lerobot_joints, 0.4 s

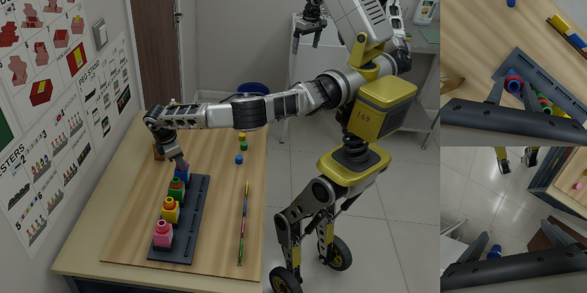R joints 132 32 -109 103 -55 87 -115, 389 -109 295, 0 0 -100, 0 100 0, 110. L joints 36 110 -62 79 124 -83 43, 222 597 118, -8 -30 -95, -97 26 0, 37. Torso joints 441. Base. Camera -541 986 899, 62 -45 -64, -57 -82 2
{"right_j1.pos": 131.8, "right_j2.pos": 31.8, "right_j3.pos": -109.0, "right_j4.pos": 103.3, "right_j5.pos": -55.1, "right_j6.pos": 87.5, "right_j7.pos": -115.3, "right_grip.pos": 100, "left_j1.pos": 35.8, "left_j2.pos": 109.5, "left_j3.pos": -61.6, "left_j4.pos": 79.5, "left_j5.pos": 124.0, "left_j6.pos": -83.3, "left_j7.pos": 42.5, "left_grip.pos": 34, "t1.pos": 440.6, "forward.pos": 0.0, "left.pos": 0.0, "turn_left.pos": 0.0}

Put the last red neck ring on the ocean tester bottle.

{"right_j1.pos": 131.8, "right_j2.pos": 31.8, "right_j3.pos": -109.0, "right_j4.pos": 103.3, "right_j5.pos": -55.1, "right_j6.pos": 87.5, "right_j7.pos": -115.3, "right_grip.pos": 100, "left_j1.pos": 35.7, "left_j2.pos": 109.2, "left_j3.pos": -62.4, "left_j4.pos": 79.4, "left_j5.pos": 124.0, "left_j6.pos": -82.4, "left_j7.pos": 42.4, "left_grip.pos": 25, "t1.pos": 440.6, "forward.pos": -0.1, "left.pos": 0.0, "turn_left.pos": 0.0}
